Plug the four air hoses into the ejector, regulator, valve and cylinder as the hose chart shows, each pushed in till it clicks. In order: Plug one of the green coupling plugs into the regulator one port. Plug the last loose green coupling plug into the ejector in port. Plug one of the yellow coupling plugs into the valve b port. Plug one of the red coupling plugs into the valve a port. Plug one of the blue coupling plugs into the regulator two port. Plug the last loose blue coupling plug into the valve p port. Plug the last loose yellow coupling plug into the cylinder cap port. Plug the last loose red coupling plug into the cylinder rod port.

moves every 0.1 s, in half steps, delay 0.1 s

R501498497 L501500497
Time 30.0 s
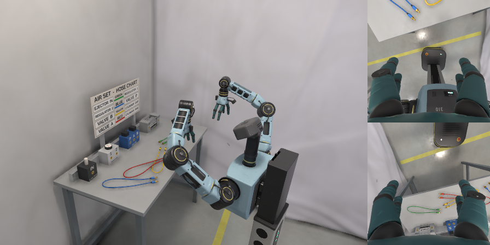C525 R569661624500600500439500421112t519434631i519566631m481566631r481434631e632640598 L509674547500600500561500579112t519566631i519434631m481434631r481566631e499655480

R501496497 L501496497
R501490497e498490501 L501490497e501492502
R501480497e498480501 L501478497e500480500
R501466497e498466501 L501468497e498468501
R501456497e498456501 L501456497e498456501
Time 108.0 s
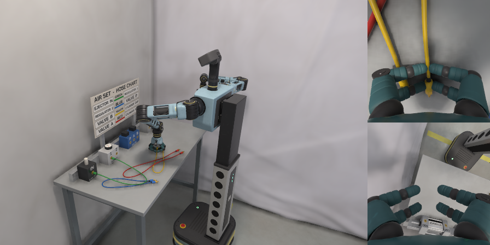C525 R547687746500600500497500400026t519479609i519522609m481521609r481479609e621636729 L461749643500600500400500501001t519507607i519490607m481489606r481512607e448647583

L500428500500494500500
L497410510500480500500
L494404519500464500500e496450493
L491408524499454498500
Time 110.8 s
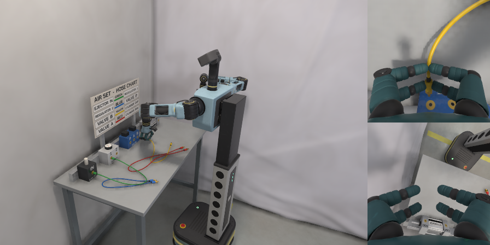C525 R547687746500600500497500400026t519479609i519522609m481521609r481479609e622636729 L438739667501600500459500409000t518507607i519492607m481489607r481512607e453650600

hold
hold
hold
hold
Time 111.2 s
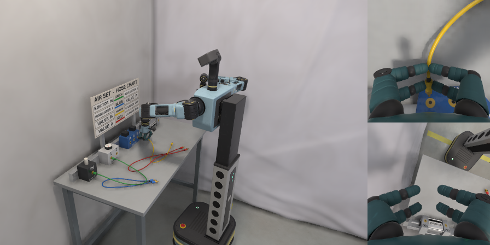C525 R547687746500600500497500400026t519479609i519522609m481521609r481479609e622636729 L437739667500600500460500409000t518507607i519492607m481489607r481512607e453650600

hold
L491500499
L482500502
L476498504
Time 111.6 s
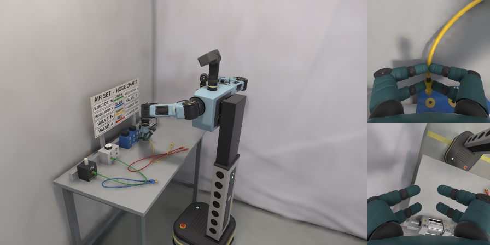C525 R547687746500600500497500400026t519479609i519522609m481521609r481479609e622636729 L436740667500600500460500409000t518507607i519492607m481489607r481512607e453651601

L476498504
L478498503
L480498505
L480498505
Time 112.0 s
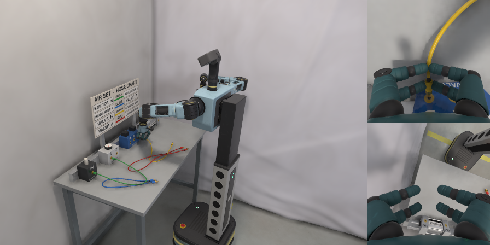C525 R547687746500600500497500400026t519479609i519522609m481521609r481479609e622636729 L432740669501600500460500409000t518507607i519492607m481489607r481512607e454652603

L485498505501500502500
L488498502
hold
hold
